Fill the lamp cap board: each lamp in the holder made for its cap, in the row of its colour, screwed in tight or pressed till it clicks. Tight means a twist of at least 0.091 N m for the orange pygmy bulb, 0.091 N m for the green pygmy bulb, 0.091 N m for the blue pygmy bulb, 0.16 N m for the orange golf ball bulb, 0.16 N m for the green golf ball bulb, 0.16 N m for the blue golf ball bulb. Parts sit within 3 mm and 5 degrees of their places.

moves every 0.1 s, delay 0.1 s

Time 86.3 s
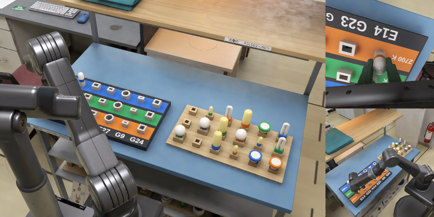C546 R388772524500600500400500509025e417658455

R501502499500553500500
R501502499500552500500
R500502498500552500500
R500502498500553500500
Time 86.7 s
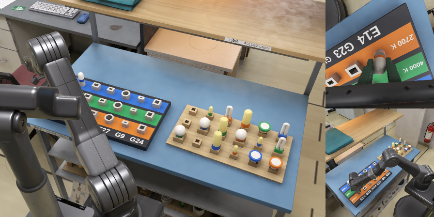C546 R388772524500600500436500577025e417658455

R500502499500553500500
R500502499500552500500
R500502499500552500500
R500502499500553500500
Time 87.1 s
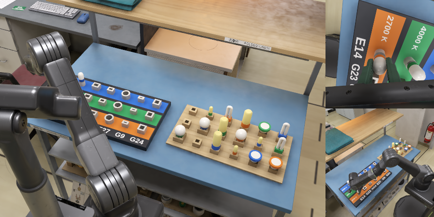C546 R388772524500600500509500600025e416658455

R500502499500553500500
R500502499500552500500
R500502499500552500500
R500502499500553500500
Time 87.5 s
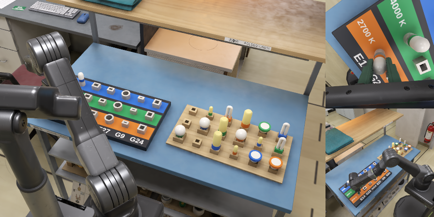C546 R388772524500600500577500564025e416658455

R500502499500553500500
R500502499500552500500
R500502499500552500500
R500502499500553500500
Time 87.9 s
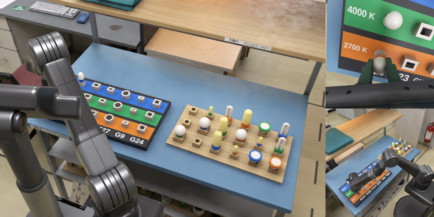C546 R388772524500600500600500490025e416658455

R500502499500553500500
R500502499500552500500
R501502499500552500500
R501502499500553500500
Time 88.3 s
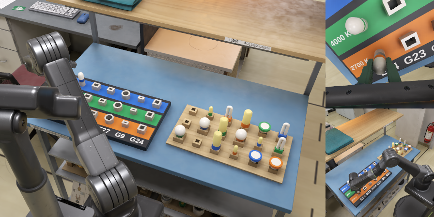C546 R388772524500600500564500423025e416658455

R501502499500553500500
R501502499500552500500
R501502499500552500500
R501502499500553500500
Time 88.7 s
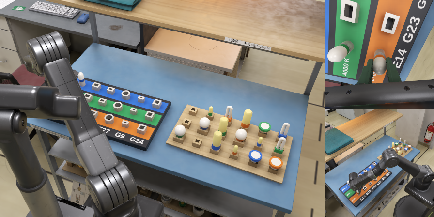C546 R388772524500600500490500400025e416658455

R501502499500549500500
R501501499500531500500
hold
hold
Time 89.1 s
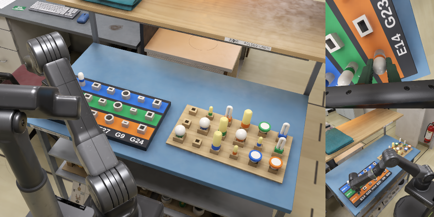C546 R388772524500600500432500427025e416658455

hold
R501501499500501500510
R501501499500501500509
R501501499500500500500
hold
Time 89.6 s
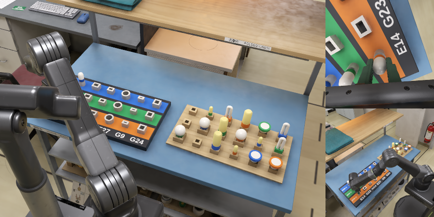C546 R388772524500600500430500428025e416658455

hold
hold
R500499498500488500500
R500499499500465500500
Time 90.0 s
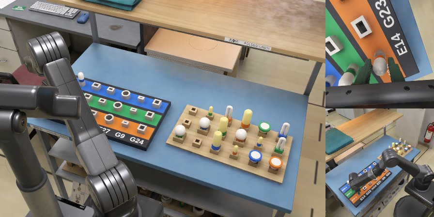C546 R388773524500600500431500428034e416658455

R501499499500450500500
R501499499500446500500
R501498499500445500500
R500498499500445500500
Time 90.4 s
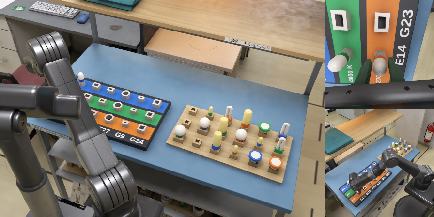C546 R388773524500600500489500401034e416658455

R500499499500445501500
R500499498500445501500
R501499499500445500500
R501499499500445500500
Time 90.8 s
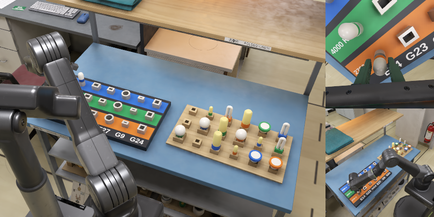C546 R388773524500600500566500425034e416658455

R501499499500445500500
R501498499500445500500
R500498499500445500500
R500499499500445500500
